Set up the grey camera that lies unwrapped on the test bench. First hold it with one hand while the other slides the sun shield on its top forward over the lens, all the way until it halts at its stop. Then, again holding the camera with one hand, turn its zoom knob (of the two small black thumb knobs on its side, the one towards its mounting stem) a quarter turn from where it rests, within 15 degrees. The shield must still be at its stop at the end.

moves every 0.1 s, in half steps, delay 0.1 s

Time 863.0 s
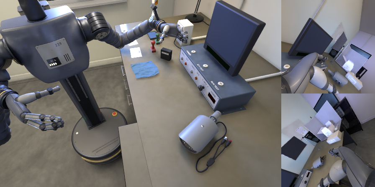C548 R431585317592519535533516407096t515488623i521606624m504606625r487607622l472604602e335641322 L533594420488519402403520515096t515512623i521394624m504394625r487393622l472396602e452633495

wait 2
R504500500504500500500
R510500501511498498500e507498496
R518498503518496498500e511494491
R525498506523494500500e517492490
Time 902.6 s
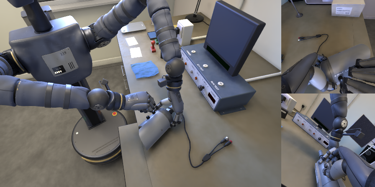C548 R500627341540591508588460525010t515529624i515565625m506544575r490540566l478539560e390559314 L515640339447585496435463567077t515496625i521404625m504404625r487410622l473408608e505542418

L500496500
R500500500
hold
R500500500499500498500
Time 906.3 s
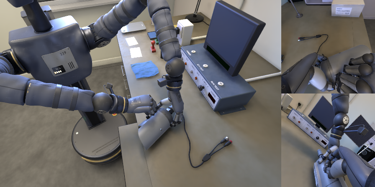C548 R504631340547588505586453521001t515536624i516559625m507544566r490541558l479540553e394560317 L516640339447585496436463567077t515496625i521404625m504404625r487410622l473408608e505543419

R496502500517524482500t503522491i504477490m500501498r500501499l500501499
R496502500519526481500t503525489i504473487l500501499e501514494
R497502499518526480500t504527487i504471485r499501499e497528483
R496502498518526480500t504524490i505474488m500500499r499501499l500501499e495540477 Lt504465495i499524500m500514500
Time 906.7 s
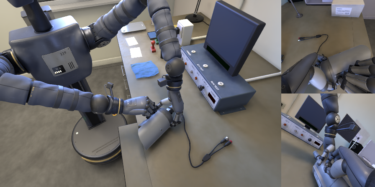C548 R504631340559580507581441499001t514536624i516559625m507545563r490542557l478541552e394560317 L516640339447585496436463567077t515496625i521404625m504404625r487410622l473408608e505543419

R496502498519524481500t504521492i504477490e497550476
R496502500519524481500t505524490i504474488r500501499e496560474
R497502502519526481500t505527488i505471486e498566478
R497504502518526480500t505526489i505473487e496574479 L498498501
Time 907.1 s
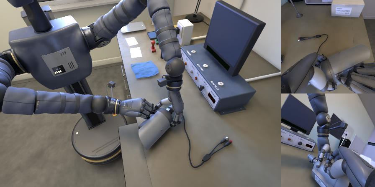C548 R503631340571570505569432476001t514536624i516559625m507545562r490543556l478542551e393569312 L515640339447585496436463567077t516496625i520404625m504404625r487410622l473408608e505543419

R497502502518524480500t505518493i503480492e496582482
R497502502519524481500r500501500e497582488
R497502502519526481500t505521491i504477490e501584497 Le499500498
R497502502518526480500t504518493i502480491e502590503
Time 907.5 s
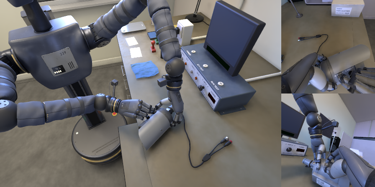C548 R503631340580560500553428455001t515536624i517559626m507545562r490543556l478542551e392586309 L515640339447585496436463567077t516496625i520404625m504404625r487410622l473408608e506542419

R498502504518526480500t504513496i502485495e505590511
R498502504519526481500e503588517 Lt501465496
R498502504519524481500e506586525
R499502503518524480500t504518494i503482493e508584532
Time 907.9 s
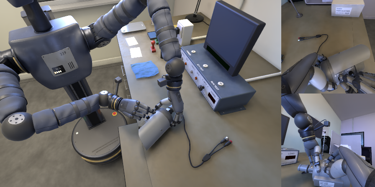C548 R503631340587549491533429437002t516535624i516559626m507545562r490543556l478542551e393604310 L515640339447585496436463567077t515496625i520404625m504404625r487410622l473408608e505542419

R499502503518526480500t503515495i502485494e507582538
R499502503518526480500e509578546
R498502504518526480500i502486495e510572550
R499502503517524482500t504517494i503485494e508564551
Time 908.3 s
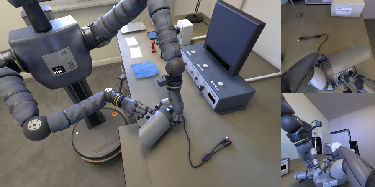C548 R503632340591537480510436424002t516535624i516558625m507545562r490543556l478542551e394621318 L516640339447585496436463567077t515496625i520404625m504404625r487410622l473408608e505542419

R499502503515520486500t503515495i502486495e506556548
R498500501508512490500
R500500500504506495500e501518516
hold
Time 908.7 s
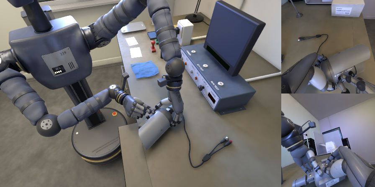C548 R503632341591532472495442418002t516535624i516559625m507545562r490543556l478542551e396632327 L515640339447585496436463567077t515496625i520404625m504404625r487410622l473408608e505542419

Rt504517494i503484494
Rt504520492i504481492
R500500500502504496500t504525490i504476490
R498500501506510491500t504528488i504473487
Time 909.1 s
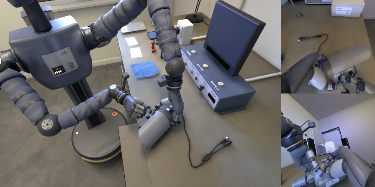C548 R503632340591531471494443418002t517535624i518558626m507545562r490543556l478542551e396633328 L516640339447585496436463567077t515496625i520404625m504404625r487410622l473408608e505542419

R499498503510512489500t504530486i503470484
R499498503508512490500t504529487i503472486
R499500503506508494500t504521492i503480492 Lt501465496i500525501
R500500500t504515495i502487495
